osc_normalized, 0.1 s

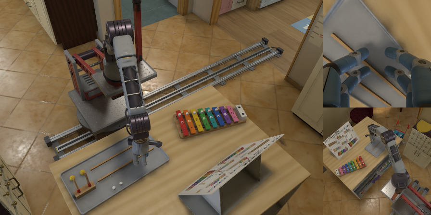R 902 -202 82, 0 1 -100, 77 -64 0, 25, tips 19 -20 146, 18 21 147, -18 20 146, -18 -20 147. Base. Camera 1509 -539 1204, -54 39 -75, 56 83 2

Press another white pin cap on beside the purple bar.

[0.011, -0.166, -0.001, 0.002, -0.013, -0.132, 0.60, 0.000, 0.000, 0.000, 0.000, 0.000, 0.000, 0.000, 0.000, 0.000, 0.000, 0.000, 0.000, 0.000, 0.000, 0.000]
